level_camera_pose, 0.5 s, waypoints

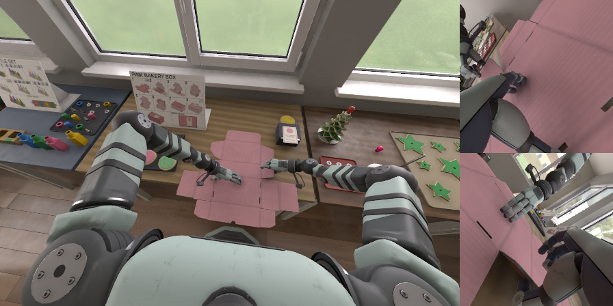R 183 705 336, -43 88 19, -87 -46 14, 29, tips 15 11 91, 13 68 92, 5 37 62, -8 34 55. L -22 740 289, 1 100 1, -99 1 14, 81, tips 13 32 88, 18 -111 89, 4 -113 89, -11 -111 87. Base. Head 7 58. Camera 737, 0 85 53, 100 0 0
R546676334457588519413454514029t500500500i500500500m500500500r500500500 L495685322501600501401501514081t500500500i500500500m500500500r500500500 B500500500 E500500

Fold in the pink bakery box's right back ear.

R532669336453586520414451514028t498501500i500499499m500500501 L494687322497600501401497514081t500499501i499502501m497509507r500500501
